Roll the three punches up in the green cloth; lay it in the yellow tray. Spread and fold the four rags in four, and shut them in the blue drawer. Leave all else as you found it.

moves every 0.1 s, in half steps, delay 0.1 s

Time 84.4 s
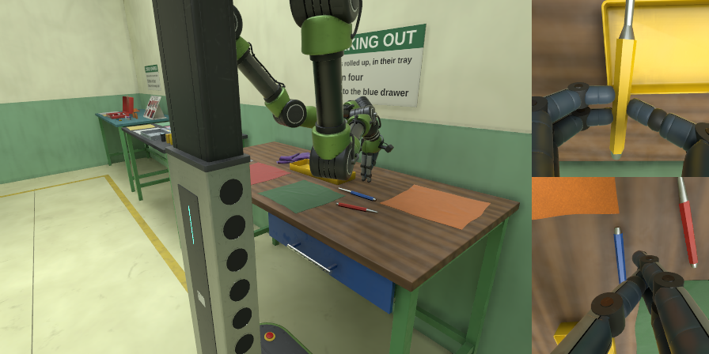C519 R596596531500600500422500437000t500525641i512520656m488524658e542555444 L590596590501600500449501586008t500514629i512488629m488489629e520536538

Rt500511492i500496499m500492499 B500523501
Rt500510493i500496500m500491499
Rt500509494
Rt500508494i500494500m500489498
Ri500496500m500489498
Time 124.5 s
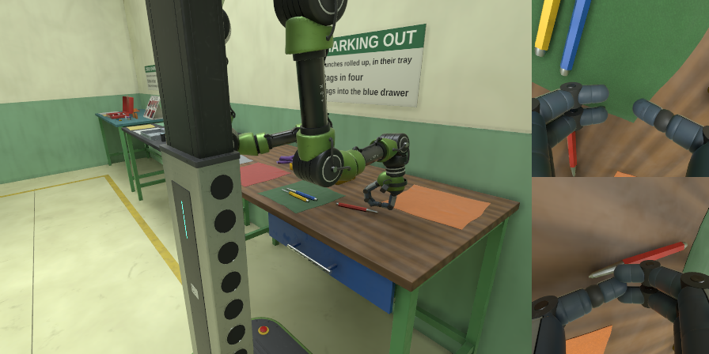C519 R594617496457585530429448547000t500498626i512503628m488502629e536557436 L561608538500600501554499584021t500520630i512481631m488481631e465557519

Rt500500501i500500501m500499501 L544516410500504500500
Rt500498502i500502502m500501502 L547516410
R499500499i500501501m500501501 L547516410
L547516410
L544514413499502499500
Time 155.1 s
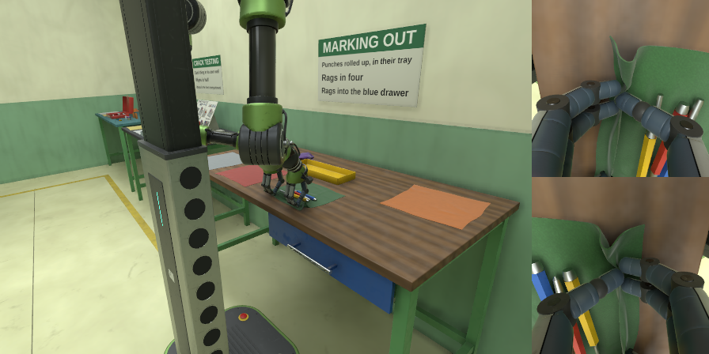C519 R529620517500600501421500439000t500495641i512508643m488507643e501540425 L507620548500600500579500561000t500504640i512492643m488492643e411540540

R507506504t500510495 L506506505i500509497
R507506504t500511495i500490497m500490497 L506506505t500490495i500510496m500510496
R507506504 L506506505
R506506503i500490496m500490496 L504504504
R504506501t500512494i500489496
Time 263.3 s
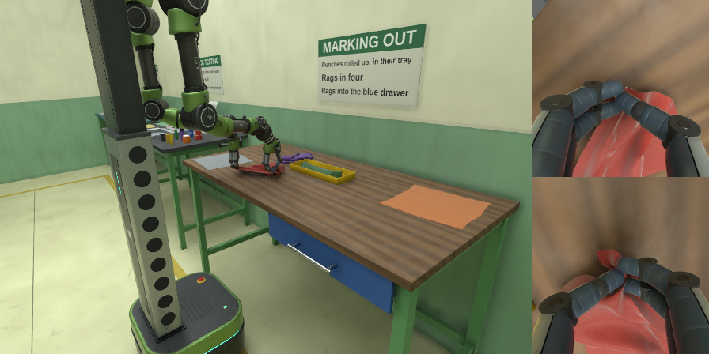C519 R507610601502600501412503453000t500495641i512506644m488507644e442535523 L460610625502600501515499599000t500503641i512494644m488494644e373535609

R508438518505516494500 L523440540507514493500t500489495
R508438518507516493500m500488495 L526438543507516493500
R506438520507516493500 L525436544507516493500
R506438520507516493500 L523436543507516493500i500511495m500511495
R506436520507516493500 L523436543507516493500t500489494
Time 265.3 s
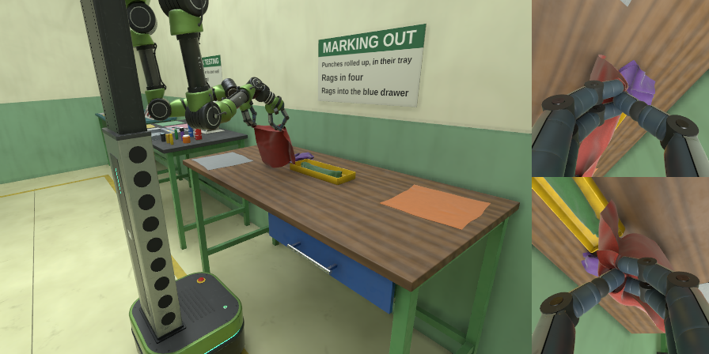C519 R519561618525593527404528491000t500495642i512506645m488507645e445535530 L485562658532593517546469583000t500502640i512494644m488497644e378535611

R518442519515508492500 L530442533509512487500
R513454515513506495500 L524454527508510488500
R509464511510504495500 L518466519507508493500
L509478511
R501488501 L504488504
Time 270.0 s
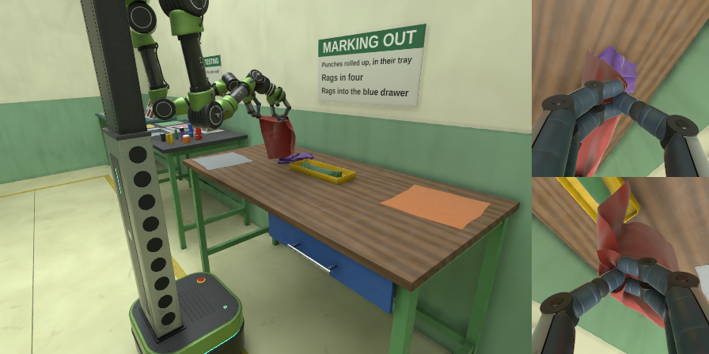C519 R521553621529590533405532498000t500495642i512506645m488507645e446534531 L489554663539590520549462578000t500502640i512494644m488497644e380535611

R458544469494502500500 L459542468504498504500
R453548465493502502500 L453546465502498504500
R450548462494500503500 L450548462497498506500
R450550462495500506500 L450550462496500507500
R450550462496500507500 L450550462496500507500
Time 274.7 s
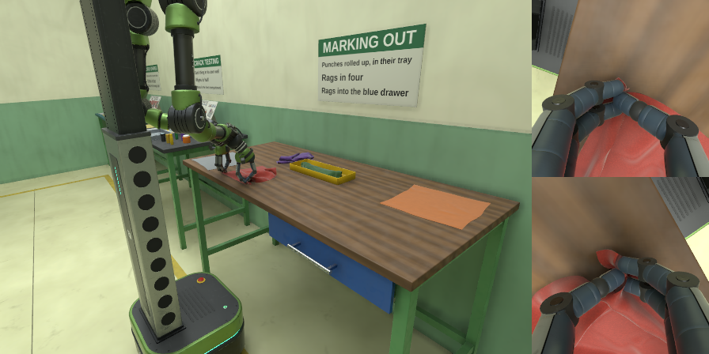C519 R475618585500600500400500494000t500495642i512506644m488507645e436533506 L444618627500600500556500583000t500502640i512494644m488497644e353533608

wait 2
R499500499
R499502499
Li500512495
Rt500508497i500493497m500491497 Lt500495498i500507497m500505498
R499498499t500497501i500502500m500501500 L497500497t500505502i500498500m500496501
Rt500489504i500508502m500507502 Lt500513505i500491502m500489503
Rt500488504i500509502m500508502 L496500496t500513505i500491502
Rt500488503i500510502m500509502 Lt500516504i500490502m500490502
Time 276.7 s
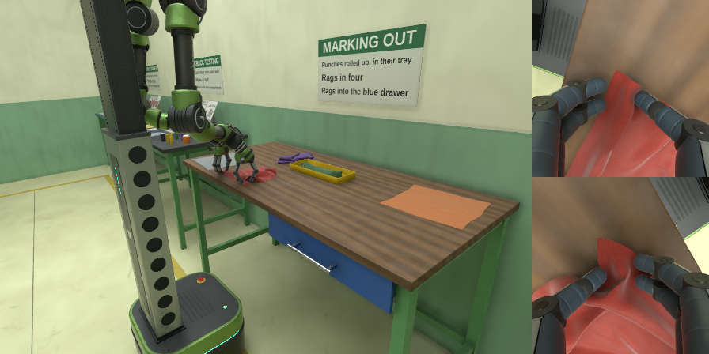C519 R475618585500600500400500494029t500476646i512523647m488523647e436533506 L443618626500600500556500583029t500524646i512477647m488478647e352533609

Ri500502500 L497500494
Li500499500
hold
R499498499
hold
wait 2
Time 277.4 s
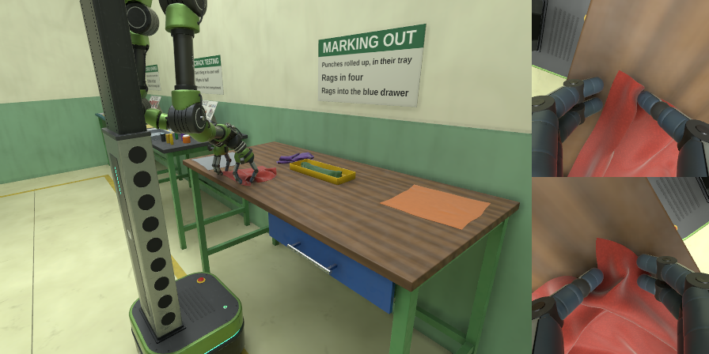C519 R474618585500600500400500494033t500474646i512525647m488524647e436533505 L442618625500600500556500583034t500526646i512475647m488475647e352533609

R499494499 L500496500
R499486499 L500492500
R499474499 L499486499
R500462500 L499482499t500499500i500501500m500501500
R506458505501502501500 L499480499
R515458511502506504500t500499500i500501500m500502500 L499482501
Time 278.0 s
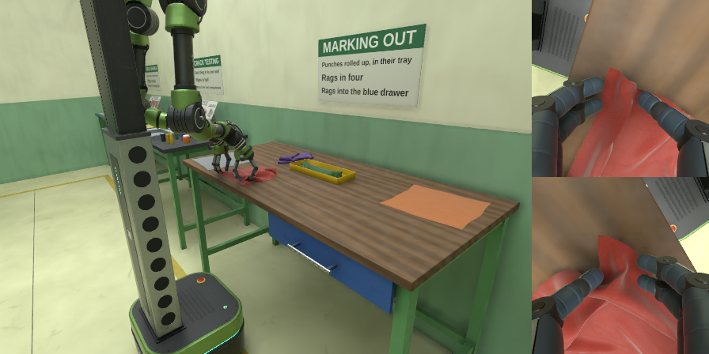C519 R475613585500600500400500495033t500474646i512525647m488524647e436533504 L442616625500600500556500583033t500526646i512476647m488475647e351532609

R529468524503512511500 L499486501t500496499i500503499m500503499
R544478535506520517500t500498500i500502500m500502500 Lt500496500i500504500m500503500
R556488546508526521500 L500496503t500495498i500503499m500503499
R564494551508528524500t500498500i500502500m500502500 L500500503t500491497i500507498m500507498
R569496555507530525500 L502502504t500499500i500501500m500501500
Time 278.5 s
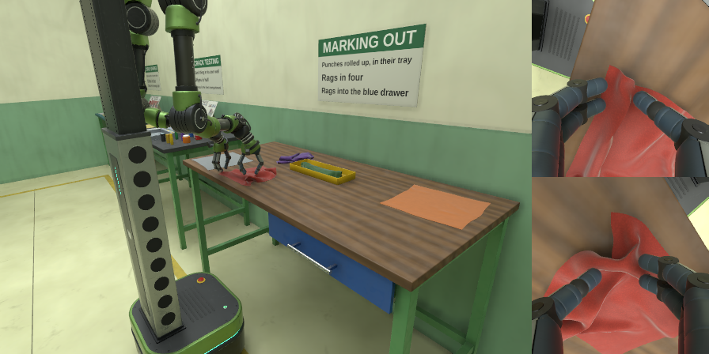C519 R483609592489599505401489507038t500472646i512527647m488527647e437535514 L442614625500600500556500583023t500520644i512480646m488479646e350532609

R572498555507532528500t500498500i500502500m500502500 Lt500496499i500504499m500503499
R572498555507532528500 L500502503t500501502i500500501m500500501
R572498555504532528500i500502500m500502500 L500502503t500498501i500503501m500502501
R567498554503532527500 L500502503m500502501
R563498550503530527500t500499500 Lt500496501i500504501m500503501
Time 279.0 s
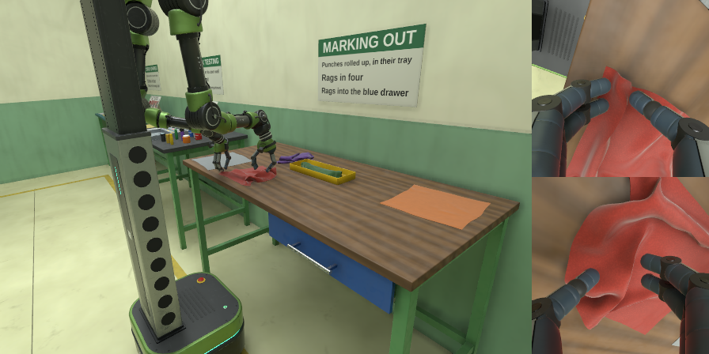C519 R496609604472595512409469528042t500470646i512529647m488529647e448534532 L443615626500600500556500583017t500517645i512483646m488482646e351532608

R553496540502524521500i500501500 L500502500i500504500m500504500
R538496530502518515500 Lt500499500i500502500m500501500
R522496517 Lt500493497i500506498m500506498
Lt500499500i500501500m500502500
Lt500501500
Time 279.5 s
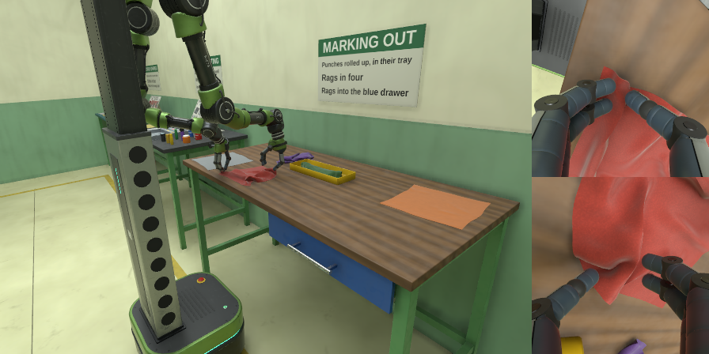C519 R503609610463591517417460538043t500469646i512530647m488530647e456532541 L443615626500600500556500583006t500511644i512488646m488487646e351532608

Lt500503501
hold
hold
R500508503 L500502500
R500514508500502500500 L499506499
R499522513 L499510499
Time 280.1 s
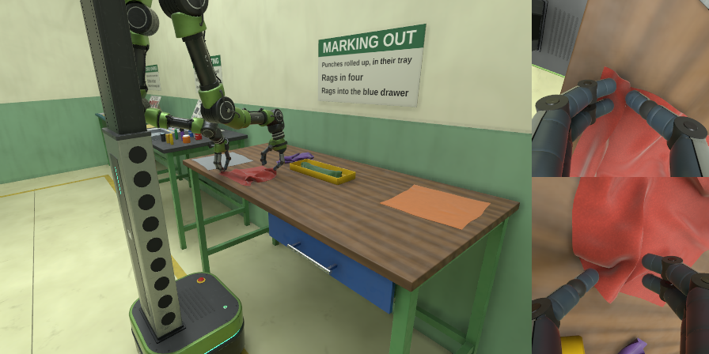C519 R504609611464592517417460538043t500469646i512530647m488530647e457531542 L443615626500600500556500583010t500514645i512487647m488487646e351532608

R499524516 L497512497
R498524511 L499510499
R499522507 L499510499
R499518501 L499508499
R499516499 L499506499
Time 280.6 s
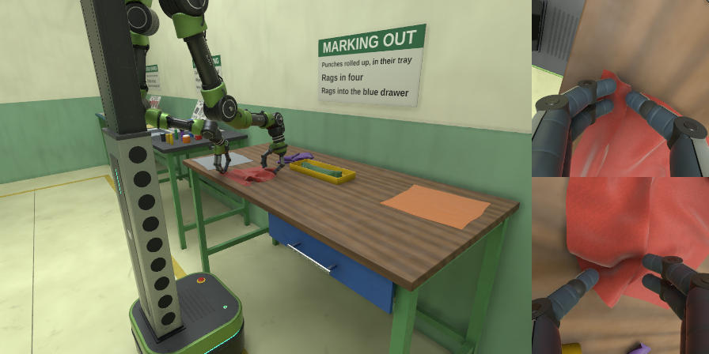C519 R504614613463591517417460539043t500469646i512530647m488530647e459530545 L443618626500600500556500583010t500514645i512487647m488487646e352533608

L499504499
hold
hold
R499500499
hold
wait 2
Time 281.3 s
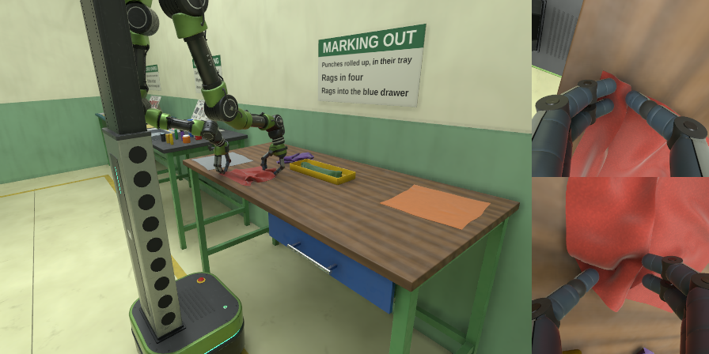C519 R504616613464592517417460539043t500469646i512530647m488530647e459530546 L443619626500600500556500583010t500514645i512487647m488487646e352533608

L499500499
R499500499t500500499
R499502499 L499502499
Rt500499499
Rt500499500
L499502499
R500500500
R504502504 L497502497
R512502508 L496502499
R520502513t500498501 L493502499
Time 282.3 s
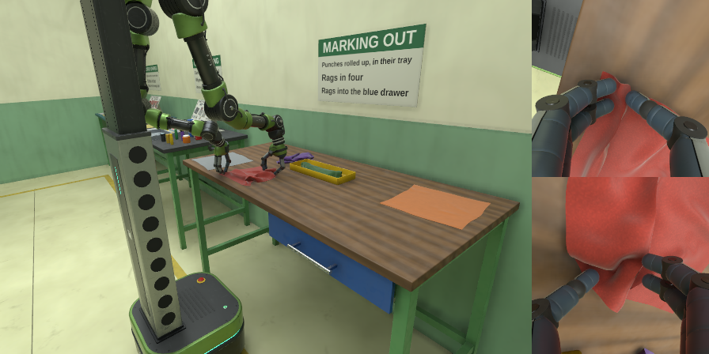C519 R504616613464592517417460539042t500470645i512530647m488530647e460530546 L443619626500600501556500583010t500514645i512487646m488487646e352533608

R526504516 L491502498
R528506517 L491502498i500499500
R530506517t500496501 L490502496t500500501
R530506517 L489502498
R530506517t500493502 L489502498
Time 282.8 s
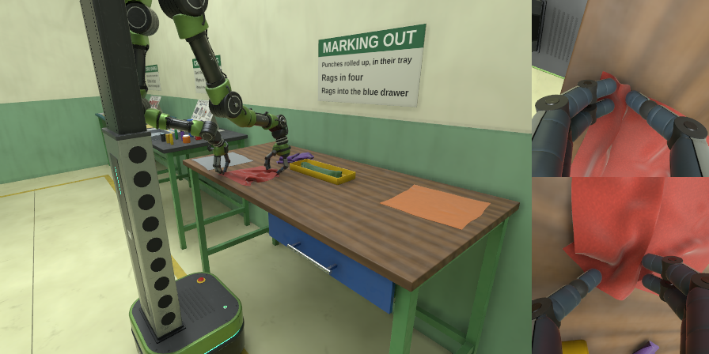C519 R509617616464592517417460539040t500473645i512530647m488530647e464527551 L442619626500600501556499583010t500514645i512487646m488487646e351532608

R530508517500500503500t500492502 L489504498
R530508517t500491502 L489504498
R530508517t500489502 L489502498
R528508514t500488502
R525508512t500487502 L491504498
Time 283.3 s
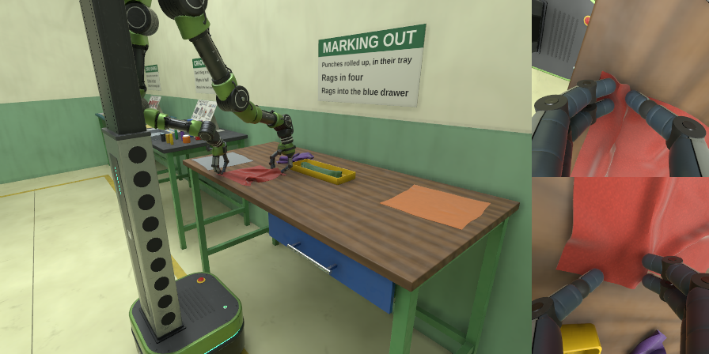C519 R515617621463591517417459539038t500474644i512530647m488530647e472521559 L440619626500600501556499583010t500514646i512487646m488487646e349532609

R517508508t500486503
Rt500485503
Rt500484503 Lt500501500
Rt500483502
Rt500482502
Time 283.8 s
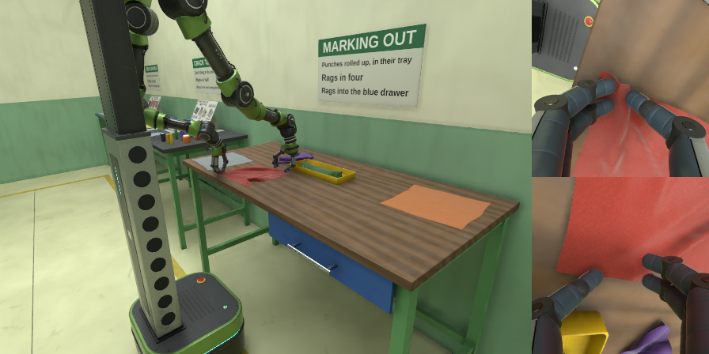C519 R518617622463591517417459539039t500473645i512530647m488530647e475519562 L439619626500600501556499583010t500514646i512487646m488487646e349532609

Rt500482502
Rt500481502
R498510496
Rt500481502
Rt500481502
R498508496t500481502 L497500500
R497502494t500480502 L497494500
R497494492500498500500 L501486501
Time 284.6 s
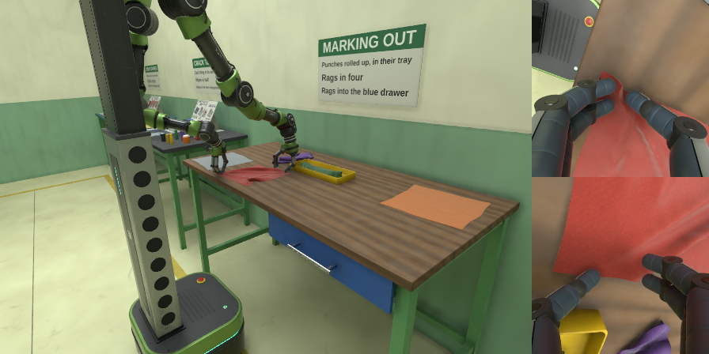C519 R518616623463592517417460539042t500470645i512530647m488530647e474519561 L439619626500600501556499583010t500514646i512487646m488487646e349532609

R492484488501496499500 L507474504
R482482478501492496500t500500499i500498499m500497499 L522470509500498500500
R467484465502486491500t500514497i500494498m500493498 L536476517
R453488451502480486500t500509499i500496500m500496500 L555482526500496500500t500499500
R438494440501474482500t500507499i500500501m500500501 L568492535500496500500
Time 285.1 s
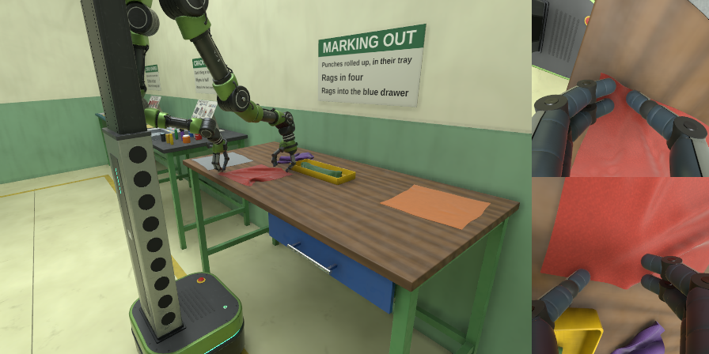C519 R516614619466593516414462534041t500468645i512527646m488526646e466526553 L443615628500600500555500583011t500515646i512487646m488487646e352533608

R431500434501470479500t500504499i500495500m500495499 L577498543500494500500
R428502431501468479500t500503500i500497500m500497500 L583502546501494499500
R426504430501468479500t500504501i500495500m500495500 L584502547501494499500
R428506428499468477500t500503501 L585502546501494499500
R428506428499468477500t500504500i500496500m500496500 L585500546500494500500
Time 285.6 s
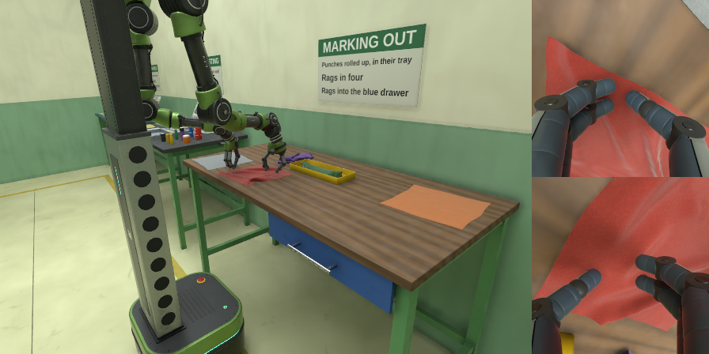C519 R503614606477597510404475515032t500473645i512523646m488522647e449534533 L458615637500600500552500586010t500514646i512487646m488487646e369535608

R428506428498468479500t500505500i500496500 L584500547500494500500
R426506430496468480500t500505500i500495500m500495500 L584500547500494500500
R426506430495468479500t500505500 L583502546501494499500
R428506431495468479500t500505500i500495500m500495500 L583502546501494499500
R432506432494470480500t500505500m500497500 L580500543501494499500
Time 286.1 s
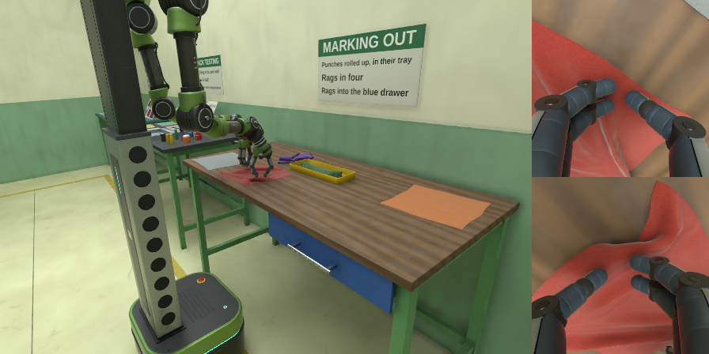C519 R489615592490599504401490494020t500480645i512517647m488516647e436535514 L475615646500600500548500588010t500514646i512487646m488487646e388534613

R441504440495474485500t500505500i500497500m500497500 L571500538500494500500
R453504454495480487500t500504499i500497499m500497499 L554500530
R467502467497486492500t500511496i500491497m500490497 L535500521
Rt500515493i500487495m500487495 L517498511
Rt500501500i500500501m500499500 L507498504
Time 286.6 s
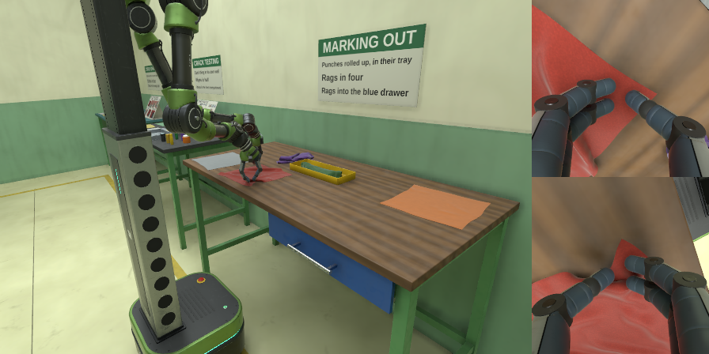C519 R480616582500600500402500479003t500489643i512510645m488509645e433532501 L487616653500600500546500589010t500514646i512487646m488487646e400531616

Rt500494503i500506502m500506502
Rm500508503
Ri500504501
Rt500498501
R497500497 L503502500
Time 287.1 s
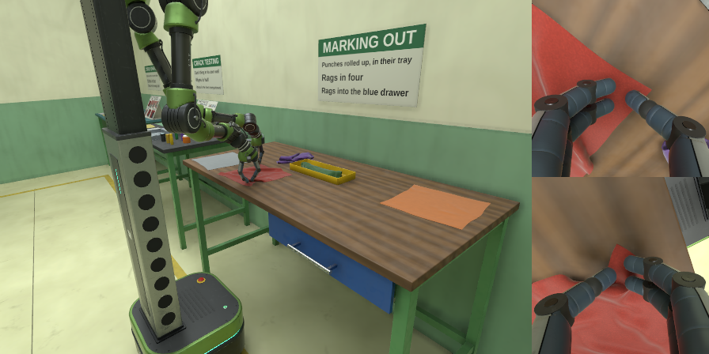C519 R479616581500600500402500478009t500487645i512513646m488512646e433532501 L488615653500600500546500589010t500514646i512487646m488487646e401530617

R493504496 L509504502
R491506492 L516508504
R491510492 L517512505
R491512492 L516514504
R494512495 L511512502
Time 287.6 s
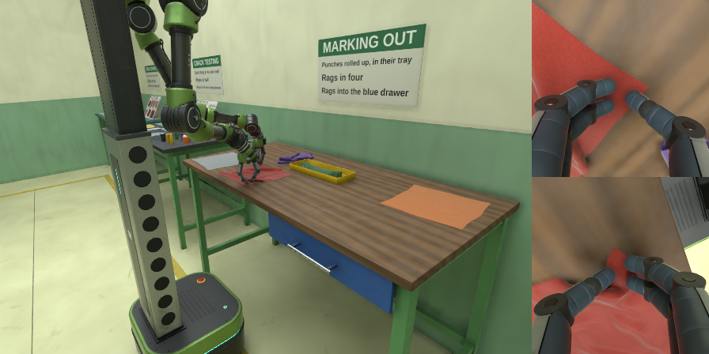C519 R478617580500600500402500478009t500486645i512513646m488513646e433532500 L490617654500600500546500589010t500514646i512487646m488487646e405529618

R496510496 L503510500
L500506500
R497502500
hold
hold
Lt500501500
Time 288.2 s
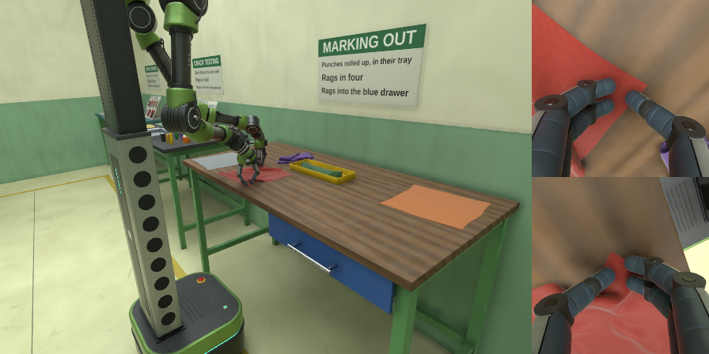C519 R478619580500600500402500478009t500486645i512513646m488513646e433532500 L491619654500600500546500589010t500514645i512487646m488487646e407528618

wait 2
R499502499
L497502500
hold
R497502500
hold
L497500500
R496502499m500501500 L496500504
R493502496 L493502510
R488502492 L491502516i500501500
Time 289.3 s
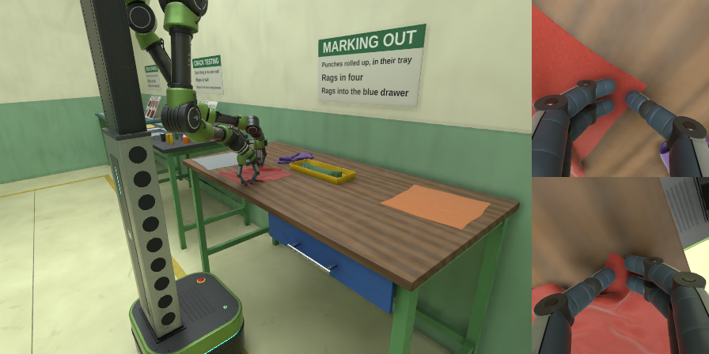C519 R478619580500600500402500478009t500486645i512513646m488513646e433532500 L491619655500600500546500589010t500514645i512487646m488487646e407528618

R485502489 L490500520
R485502486 L487500523t500502500
R485502486m500501501 L487502523
R485502486 L487502523
R484502488 L487500523t500501501i500500501
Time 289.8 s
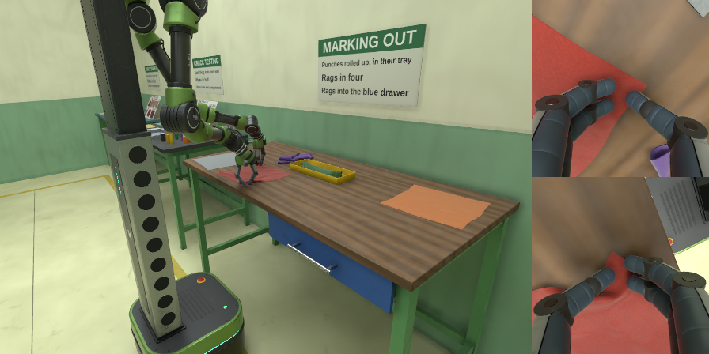C519 R475619578500600501402500478009t500486645i512513646m488513647e433531498 L489619659500600500546500589010t500514645i512487646m488487646e406529619

R484502488 L488502525t500501501
R487502488t500499501 L488502522t500499500i500501500m500502500
R488502489 L491502519t500496499i500504499m500504499
L491502513t500497499i500503499m500503499
hold
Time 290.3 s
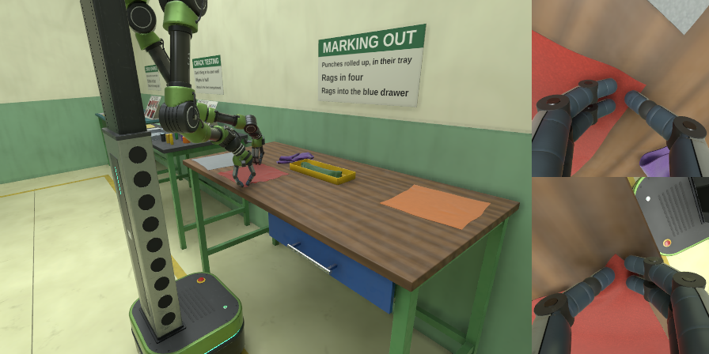C519 R473619576500600501402500478010t500485646i512513646m488513647e433531495 L487619663500600500546500589005t500512645i512489646m488490646e405529621

L496500504
Lt500501500
Lt500502501i500500501m500499501
hold
Rt500501500
hold
R497500497m500501500 L499498499
R497494497t500500499 L499492499
R499484499i500501500m500502499 L497482497
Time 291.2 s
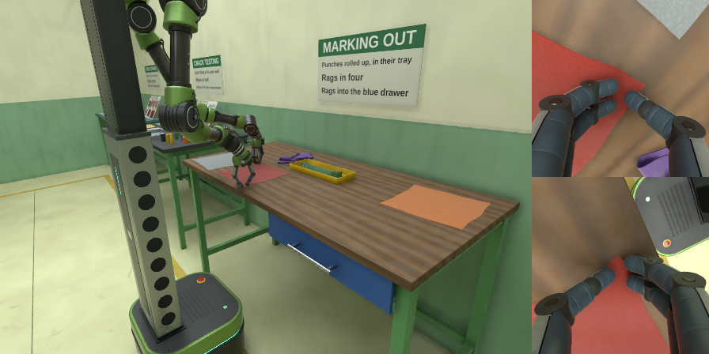C519 R473619576500600500402500478010t500486646i512513646m488513647e433531495 L487619664500600500546500589006t500513645i512489647m488489646e404529621

R502472504500498500500m500501500 L494470495t500501500i500499500m500499500
R512462514500492500500t500498500i500502500m500502500 L488460486500506500500t500503500i500496500m500496500
R522456526500486500500m500501500 L478456474500512500500
R534454540500480500500t500496500i500504500m500503500 L469454463500520500500t500505500i500494500m500494500
R546454550500476500500 L460454452500526500500m500496500
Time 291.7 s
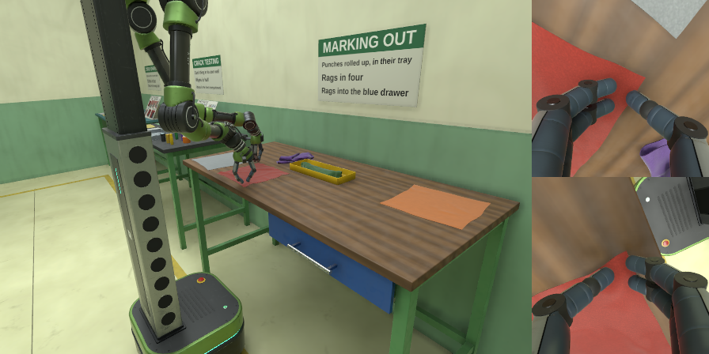C519 R475613578500600500403500474013t500484645i512514646m488515647e432531496 L485613661500600500549500587012t500515645i512486647m488486646e397531618

R552454559501472499500t500495500i500505500m500504500 L454454447500528500500t500505500i500495500m500495500
R556454563501470499500 L452454443500530500500i500496500
R558454564501470499500t500495500i500505500m500505500 L451456441500530500500t500505500i500495500m500495500
R558454564500470500500 L451456441500532500500t500503500
R558456561500470500500t500496500i500504500m500505500 L451456441500530500500t500504500i500495500m500495500
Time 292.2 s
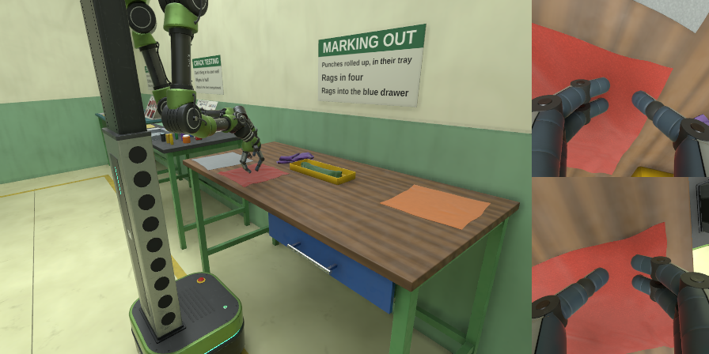C519 R486604590500600500410500456025t500478645i512520646m488520647e433533507 L477604650500600501565499576025t500522645i512480647m488480646e382535612

R554456560500470500500 L452456443500530500500i500497500m500497500
R547462552501474499500t500497500i500503500m500503500 L458462451500526500500t500503500i500497500m500497500
R537470539501480499500 L469470460500520500500
R525480526501486499500 L479480473499514501500
R512488514
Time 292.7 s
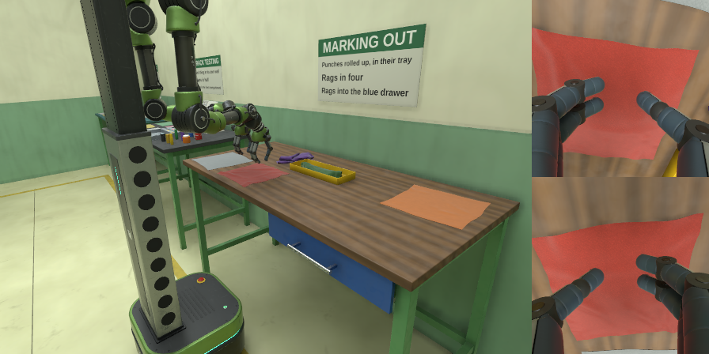C519 R495597601499600500419500441033t500474645i512525646m488525647e437535517 L469596641500600501577499563033t500526645i512475647m488475647e371535609

hold
L496498496
hold
hold
R499500499
